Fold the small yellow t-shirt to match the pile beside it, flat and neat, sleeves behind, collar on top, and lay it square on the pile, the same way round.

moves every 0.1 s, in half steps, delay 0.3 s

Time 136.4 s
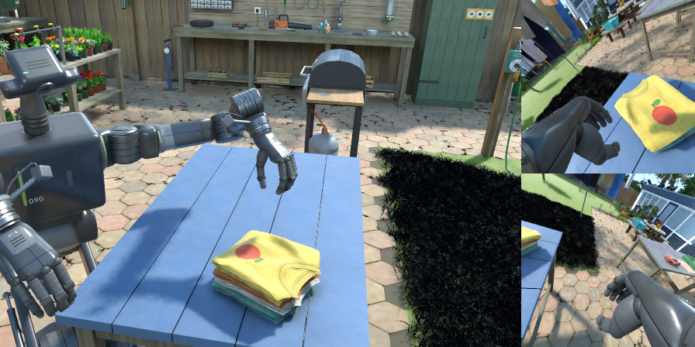C525 R422624395514598511579495439035t515522624i521572625m504572625r488573621l473574609e319601406 L513625503497599491419503559036t515479624i521428625m504428625r488428622l472425609e477614590

L507498496501510496500t500507500i500493500m500493500r500492500l500493500
L510498492501514496500t500507500l500493500
L510498492501516496500i500496500
L510498492503518495500
L512500492502520493500
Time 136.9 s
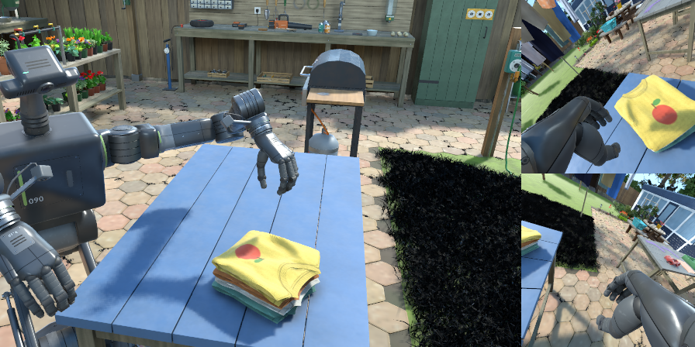C525 R422624395514598511579495439035t515522624i521572625m504572625r488573621l473574609e319601406 L514625503498600491422504562043t515482624i521424625m504424625r488423622l472421609e477614590

L513502489502520493500
L514502487502522493500
L514504487502524493500
L514504487501526491500
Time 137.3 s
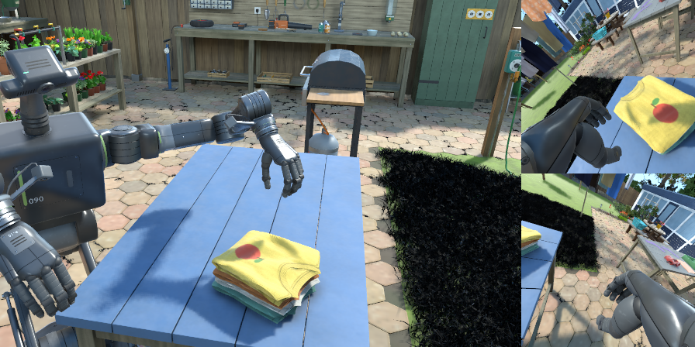C525 R422624395514598511579495439035t515522624i521572625m504572625r488573621l473574609e319601406 L517625501500600493430506572051t515486624i521420625m504421625r488420622l472418609e477614588

L514504487503526490500
L516504486503528490500
L516508484503530490500
L516508484503530490500
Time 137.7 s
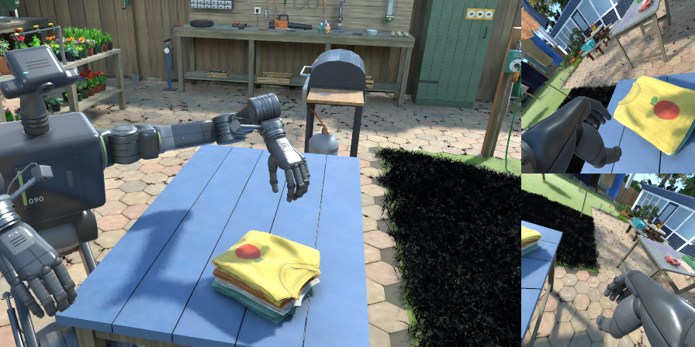C525 R422624395514598511579495439035t515522624i521572625m504572625r488573621l473574609e319601406 L521627498504600494444507583051t515486624i521420625m504421625r488420622l472418609e478615586

L513508483503528490500
L513510483501530491500
L513512483501530491500
L513510483503530490500
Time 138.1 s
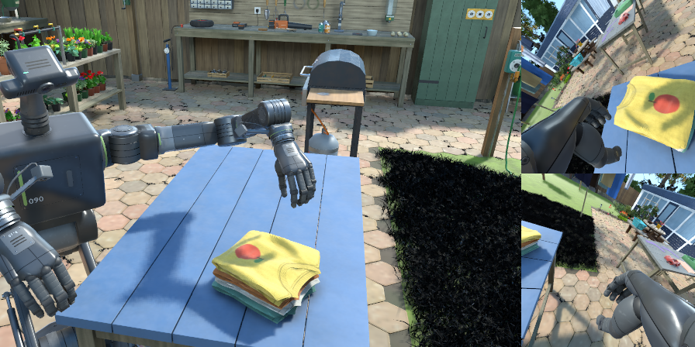C525 R422624395514598511579495439035t515522624i521572625m504572625r488573621l473574609e319601406 L525628495510599495463508593051t515486624i521420625m504421625r488420622l472418609e480615583

L511510483503530490500
L509510484501530491500
L510512486499530492500
L509512484496530495500
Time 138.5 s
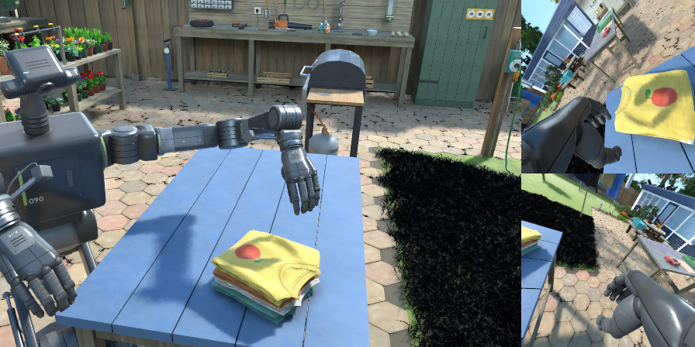C525 R422624395514598511579495439035t515522624i521572625m504572625r488573621l473574609e319601406 L529631492515599494485508598051t515486624i521420625m504421625r488420622l472418609e482616578

L509514484495528497500e506500475
L508516485495526497500
L506514485497526497500
L504514486497524497500
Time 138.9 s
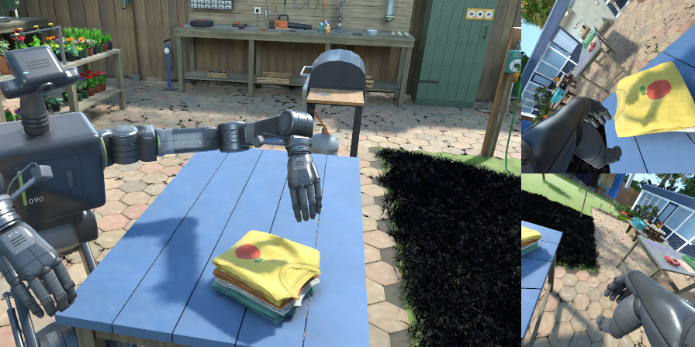C525 R422624395514598511579495439035t515522624i521572625m504572625r488573621l473574609e319601406 L531634488518598490507509599051t515486624i521420625m504421625r488420622l472418609e483617573

L504514486497522497500
L504514488497520497500
L502512489497520499500
L501512489497518499500
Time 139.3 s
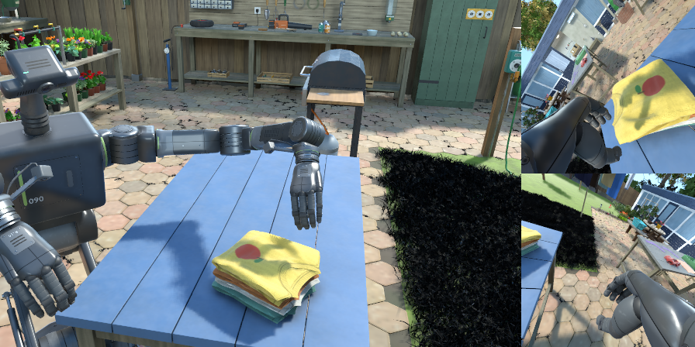C525 R422624395514598511579495439035t515522624i521572625m504572625r488573621l473574609e319601406 L533638484517597483528511595051t515486624i521420625m504421625r488420622l472418609e485618566

L499510490497516499500
L500508494497512499500
L499504496
hold
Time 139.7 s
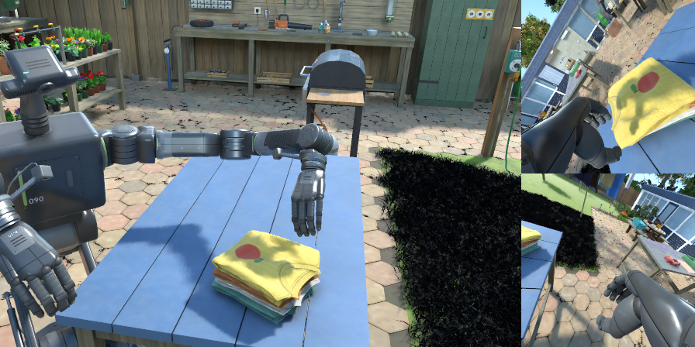C525 R422624395514598511579495439035t515522624i521572625m504572625r488573621l473574609e319601406 L534641482515597480540513591051t515486624i521420625m504421625r488420622l472418609e485619561

hold
L496502499t500502500i500498500m500497500r500498500l500498500
L495508497498500501500t500507500i500493500m500493500r500493500l500494500
L492514496l500494500
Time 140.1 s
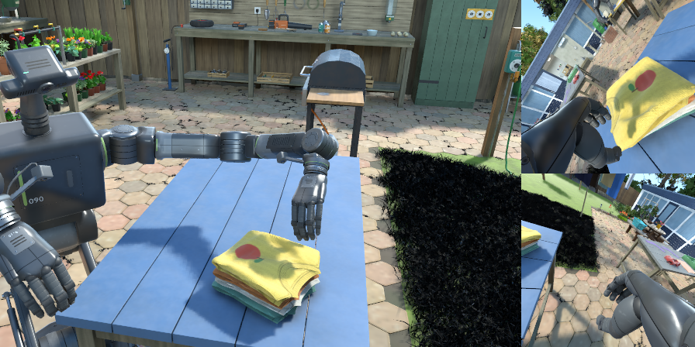C525 R422624395514598511579495439035t515522624i521572625m504572625r488573621l473574609e319601406 L535643481515596478545514588051t515486624i521420625m504421625r488420622l472418609e485619559

L492518496496502501500
L493520498496502501500
L495522497496500501500
L495524497
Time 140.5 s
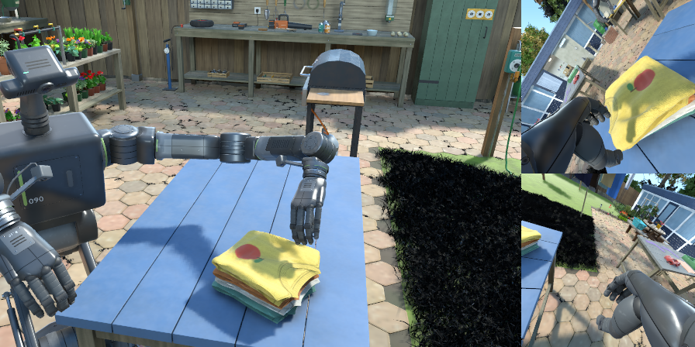C525 R422624395514598511579495439035t515522624i521572625m504572625r488573621l473574609e319601406 L534646480514596477545515588063t515492624i521414625m504414625r487414622l472411609e485620560

L495526497498500501500
L495524497
L496520499498500501500
L497516499
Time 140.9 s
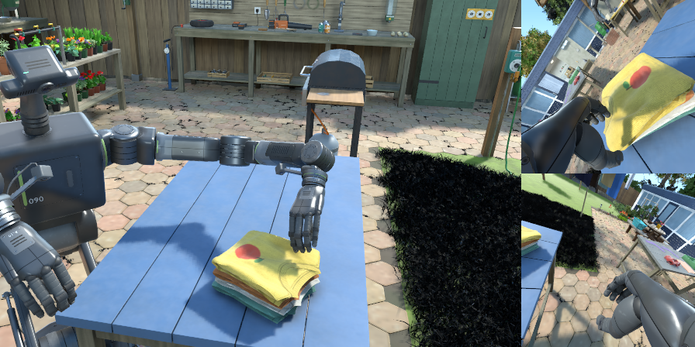C525 R422624395514598511579495439035t515522624i521572625m504572625r488573621l473574609e319601406 L534651479513596474545517588064t515493624i521413625m504414625r487413622l472411609e485623561

L498512501498500501500
hold
L496500501
hold
